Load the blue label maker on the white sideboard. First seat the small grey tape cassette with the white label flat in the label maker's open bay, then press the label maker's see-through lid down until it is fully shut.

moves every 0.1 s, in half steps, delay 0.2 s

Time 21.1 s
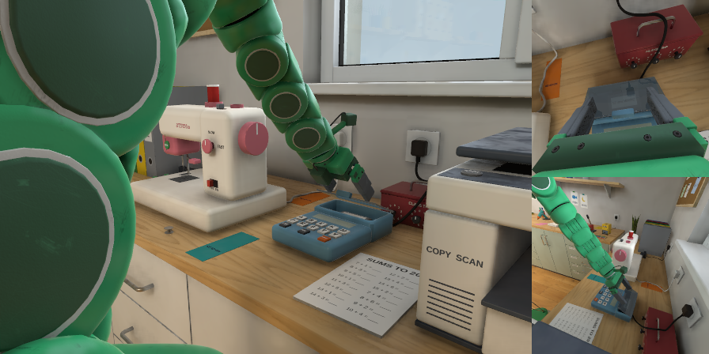C514 R546559458551572547568500427089e485458394

R499518498
R501516498
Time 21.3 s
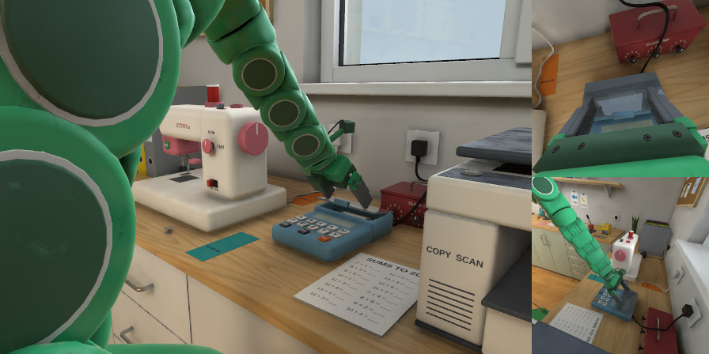C514 R545563457550573546568500427089e481463394

R501516498
R500516500
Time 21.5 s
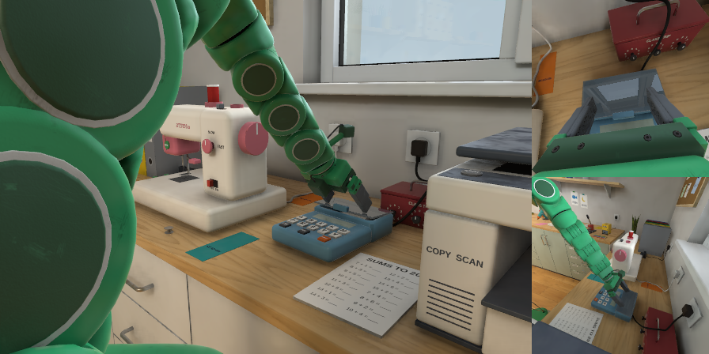C514 R545565457550573546568500427089e480465394

hold
R500512500
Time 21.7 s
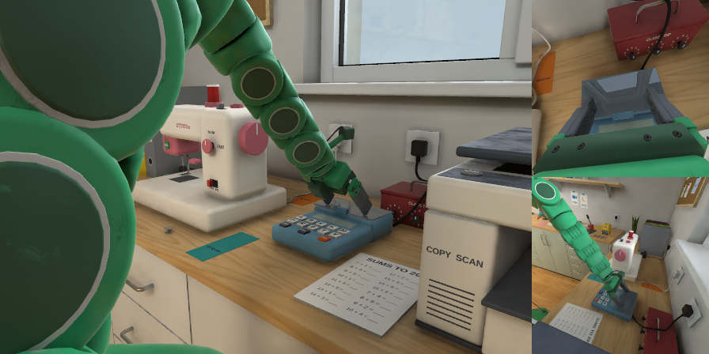C514 R545565457551572547568500426089e479467394

hold
hold
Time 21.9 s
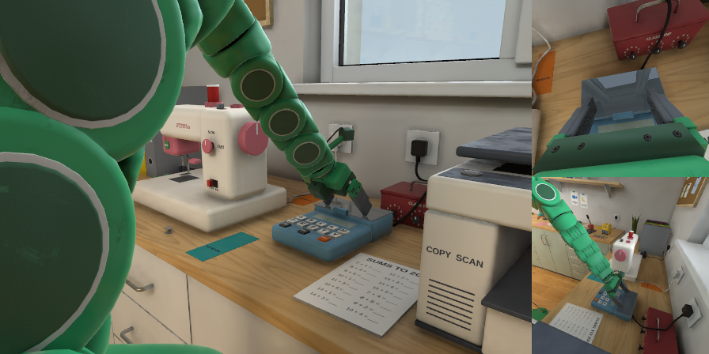C514 R545566457551572547568500426089e478468394

R500486500498500501505
R499458498
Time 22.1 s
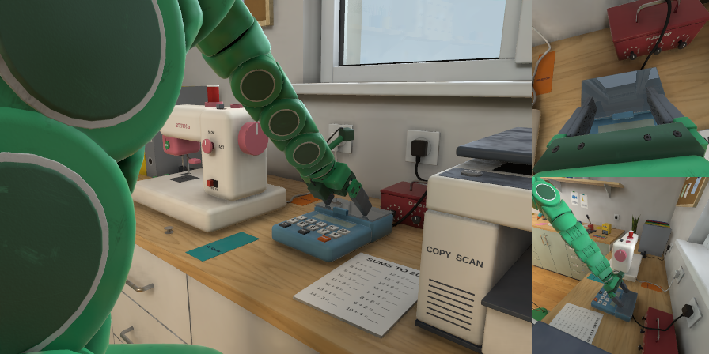C514 R545566457551572547568500426089e478468394

R489432489
R477420477e502414465
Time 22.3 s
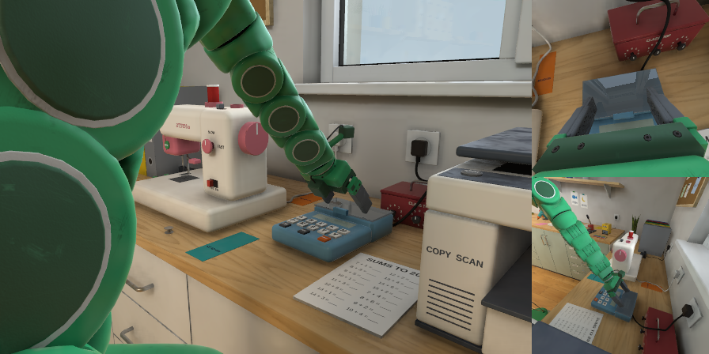C514 R545563457550573546568500427094e479466394

R466426467e485422456
R462432466
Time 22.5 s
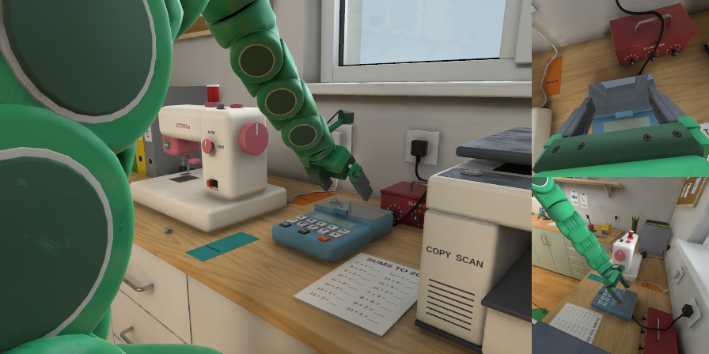C514 R544555455550573546568500427094e482457393

R465448469
R474464476
